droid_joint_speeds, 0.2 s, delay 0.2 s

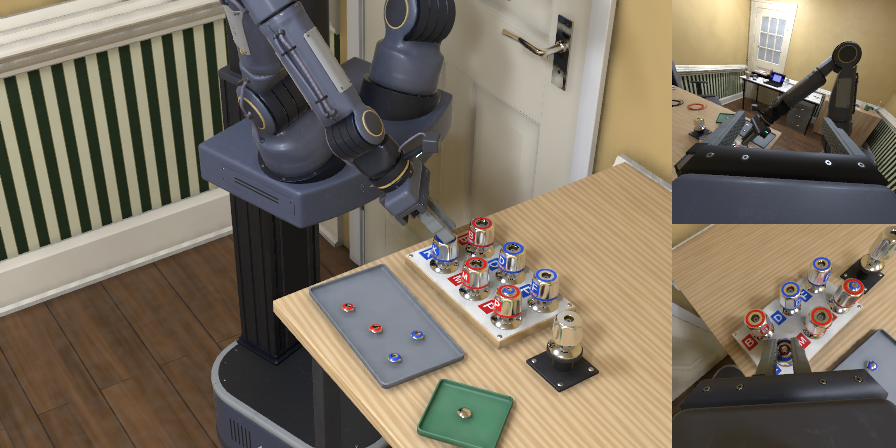R joints 10 11 -6 128 53 17 77, 441 -222 90, 54 36 -76, 55 -83 0, 19. L joints -15 -10 -9 121 69 72 80, 307 32 389, 6 -100 -7, -99 -7 13, 110. Torso joints 522. Camera 1257 -1406 1145, -54 60 -59, 76 65 -2

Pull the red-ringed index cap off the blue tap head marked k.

[-0.17, -0.09, -0.13, -0.03, -0.34, 0.05, 0.40, 1.00, 0.00, 0.00, 0.00, 0.00, 0.00, 0.00, 0.00, 0.00, 0.001]
